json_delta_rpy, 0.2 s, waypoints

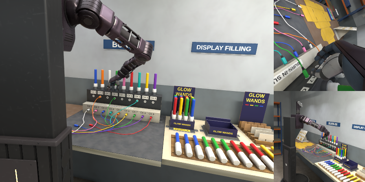R 492 -192 198, 23 3 -97, -13 99 0, 20, tips 13 23 104, 20 55 105, 5 55 105, -8 33 55, -18 33 50. Base. Camera -567 -368 421, 98 1 -20, 2 -100 5

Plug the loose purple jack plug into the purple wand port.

{"arm": {"position": {"x": -4.0, "y": 2.3, "z": -1.6}, "rotation": {"roll": 0.1, "pitch": 0.0, "yaw": -1.0}, "thumb": {"thumb_x": 0.0, "thumb_y": -0.2, "thumb_z": 0.0}, "index": {"index_x": 0.2, "index_y": 0.3, "index_z": -0.1}, "middle": {"middle_x": 0.0, "middle_y": -0.2, "middle_z": -0.1}, "ring": {"ring_x": 0.0, "ring_y": 0.0, "ring_z": 0.1}, "little": {"little_x": 0.1, "little_y": 0.0, "little_z": 0.1}}}
